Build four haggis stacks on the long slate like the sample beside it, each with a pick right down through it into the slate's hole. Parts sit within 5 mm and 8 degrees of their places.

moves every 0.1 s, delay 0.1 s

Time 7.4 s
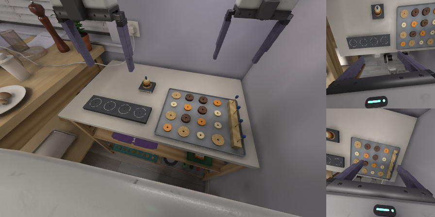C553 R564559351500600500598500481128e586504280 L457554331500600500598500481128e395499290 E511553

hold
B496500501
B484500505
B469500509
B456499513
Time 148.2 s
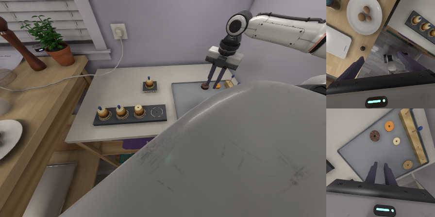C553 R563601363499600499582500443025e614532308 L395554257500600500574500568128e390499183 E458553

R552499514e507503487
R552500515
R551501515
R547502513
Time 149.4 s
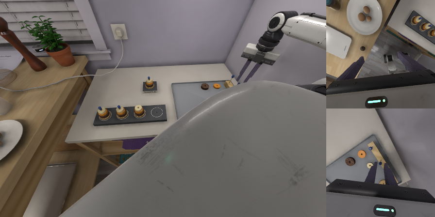C553 R606604375500600500582500443025e617532302 L395554257500600500574500568128e390499183 E458553

hold
R501507499
R502513498
R502515498
R501513499
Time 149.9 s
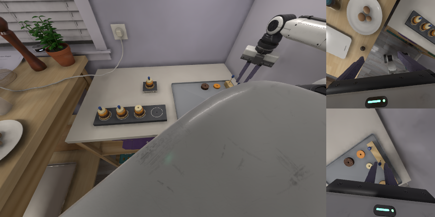C553 R606607375500600500582500443025e618532301 L395554257500600500574500568128e390499183 E458553

R500510500
R499507500
hold
R500501500
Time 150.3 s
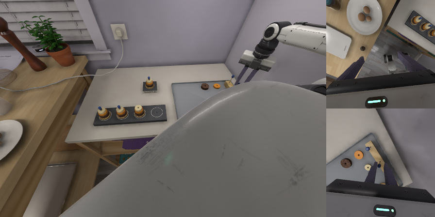C553 R606611375500600500582500443025e617532302 L395554257500600500574500568128e390499183 E458553

R500500500500500500482
hold
hold
hold
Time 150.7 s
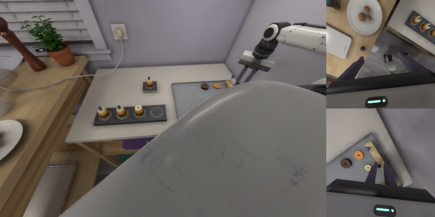C553 R606612375500600500582500443013e617532302 L395554257500600500574500568128e390499183 E458553

hold
hold
R500489500
R499477500500500500504
R492468497e502501495
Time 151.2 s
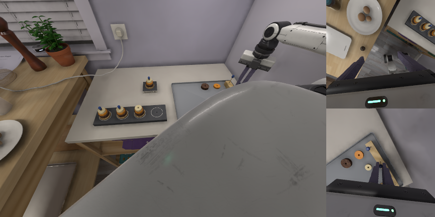C553 R606610375500600500582500443011e618532301 L395554257500600500574500568128e390499183 E458553

R483464494
R469472489
R456485484
R449493483
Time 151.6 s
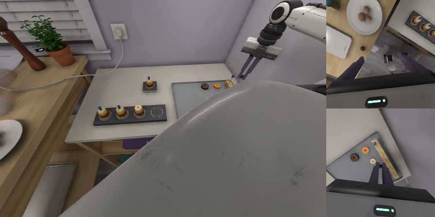C553 R598596372500600500582500443012e618531300 L395554257500600500574500568128e390499183 E458553

R447496482
R447498482
R448498482e494506514
R448498482
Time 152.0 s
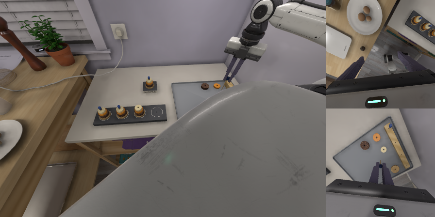C553 R576593364501600500582500443012e617530302 L395554257500600500574500568128e390499183 E458553

R448498483
R448499482
R448499482
R449498482
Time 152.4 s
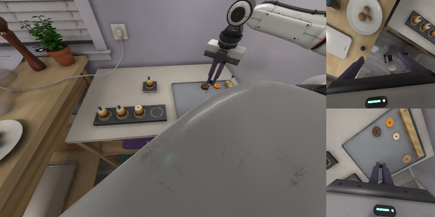C553 R553592356500600500582500443012e612533311 L395554257500600500574500568128e390499183 E458553

R449498483
R448498483
R448498482
R448498482
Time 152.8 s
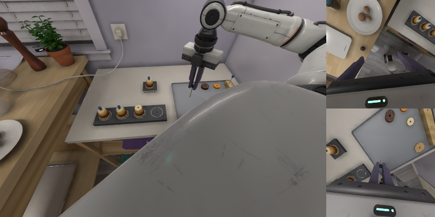C553 R529592348500600500582500443012e600535325 L395554257500600500574500568128e390499183 E458553

R448498483
R449498483e453502527
R449498482e451500523
R448498482e448501519
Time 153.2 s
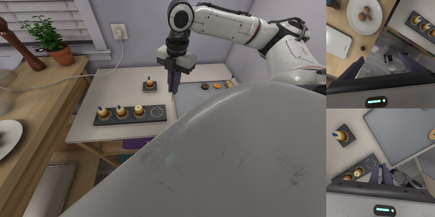C553 R507591340501600500582499443012e580537339 L395554257500600500574500568128e390499183 E458553

R449499483e448500515
R454500484e453499510
R460500486e457501505
R470500490
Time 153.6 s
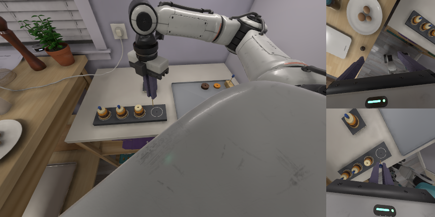C553 R485589332501600500582499443012e557536346 L395554257500600500574500568128e390499183 E458553

R481501493
R491502497
hold
hold
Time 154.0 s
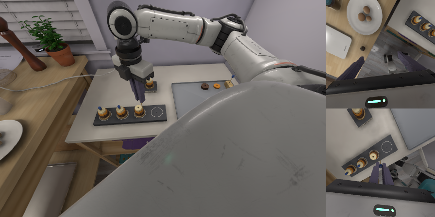C553 R475591328500600500582500443012e547538346 L395554257500600500574500568128e390499183 E458553

hold
hold
R494500507
R487501513
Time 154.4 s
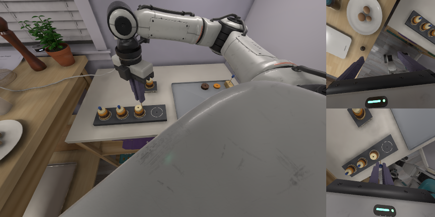C553 R475591329500600500582500443012e547538346 L395554257500600500574500568128e390499183 E458553

R484503515500500499500
R485506515
R490508510
R496509503
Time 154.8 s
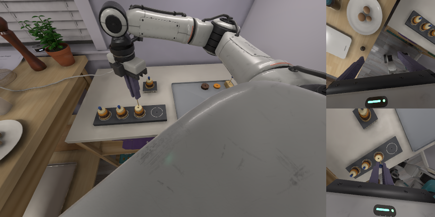C553 R469592335501600499582499443012e541538346 L395554257500600500574500568128e390499183 E458553

R499509500
R500510500
R501512500
R500514500
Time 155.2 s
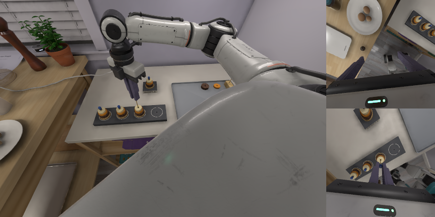C553 R468596336501600500582499443012e541540346 L395554257500600500574500568128e390499183 E458553

R500517500
R500519500
R500518500
R500515500
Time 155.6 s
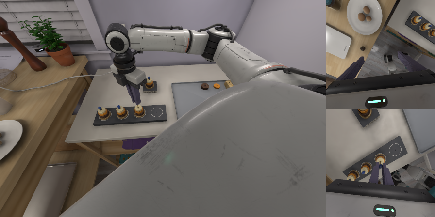C553 R468604335501600499582499443012e541544346 L395554257500600500574500568128e390499183 E458553

R500512500
R500509500
R500508500
R500508500
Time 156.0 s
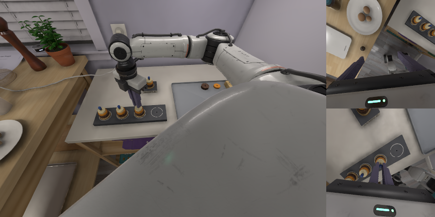C553 R468609336501600500582499443012e542546345 L395554257500600500574500568128e390499183 E458553

R500510500
R500509500
R500506500
hold
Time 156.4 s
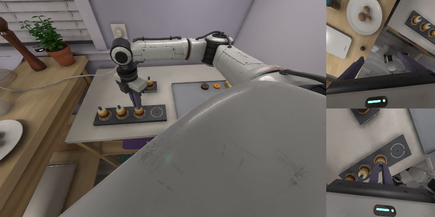C553 R468612336501600500582499443012e542548345 L395554257500600500574500568128e390499183 E458553

hold
R500501500
R500500500500500500513
hold
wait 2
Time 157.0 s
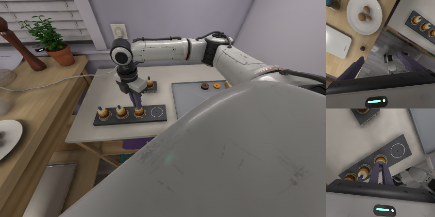C553 R468612336501600500582499443020e542548345 L395554257500600500574500568128e390499183 E458553

hold
hold
R500489500e499493501
R503479500e502487502
R516476501
